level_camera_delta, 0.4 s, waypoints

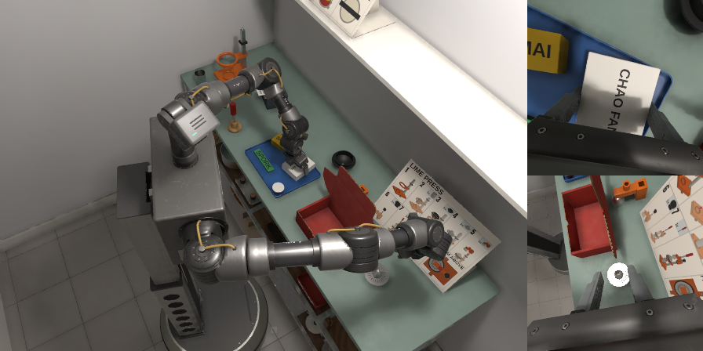R 444 1271 623, -24 87 43, 88 0 48, 39. L 152 1489 1117, 20 97 17, 66 0 -76, 95. Base. Camera 1531, 0 81 58, 100 0 0

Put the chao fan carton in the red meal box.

R499499499500502500500 L500463500500501500490 B500500500
